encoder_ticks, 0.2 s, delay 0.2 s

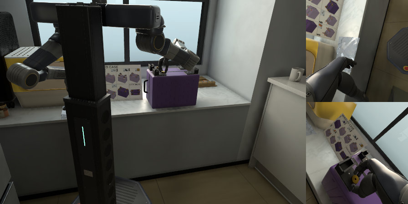R joints 28 68 -66 54 81 -64 -40, 643 -133 965, 0 1 -100, 56 83 1, 29, tips 14 25 124, 24 69 125, 6 69 125, -10 41 66, -21 39 60. L joints -13 -57 17 129 0 -63 -1, 128 306 812, -44 26 -86, -90 -4 44, 96, tips 15 12 123, 21 -106 124, 4 -106 125, -13 -107 122, -28 -104 102. Torso joints 638. Base. Camera -821 -504 1392, 87 26 -41, 30 -95 3
2366,2817,1297,2661,2974,1315,1590,29,14,25,124,24,69,125,6,69,125,-10,41,66,-21,39,60,1900,1398,2242,3514,2048,1334,2034,96,15,12,123,21,-106,124,4,-106,125,-13,-107,122,-28,-104,102,638,0,0,2048

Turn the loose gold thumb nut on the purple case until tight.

2370,2814,1293,2675,2957,1325,1625,21,15,29,125,24,66,126,6,64,125,-10,41,65,-22,39,60,1900,1398,2242,3514,2048,1334,2034,96,15,12,123,21,-106,124,4,-106,125,-13,-107,122,-28,-104,102,638,0,0,2048
